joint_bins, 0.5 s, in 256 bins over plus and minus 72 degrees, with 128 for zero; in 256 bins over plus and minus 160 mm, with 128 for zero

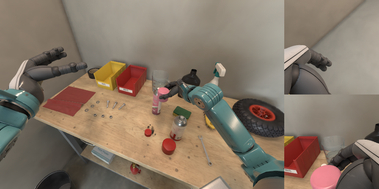R joints 4 34 5 132 22 -73 84, 480 -304 225, 55 52 -65, 68 -73 0, 49, tips 15 12 124, 21 76 125, 4 77 125. L joints 44 24 -40 139 2 -67 132, 458 22 465, 44 -90 7, -90 -44 -3, 96, tips 15 12 123, 21 -106 124, 4 -106 125. Torso joints 436. Camera 109 -33 601, 70 -30 -66, -39 -92 0

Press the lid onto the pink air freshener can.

137 132 133 116 132 126 126 92 128 128 128 128 128 128 128 128 128 128 128 128 128 128 128 128 255 128 128 128 128 128 128 128 128 128 128
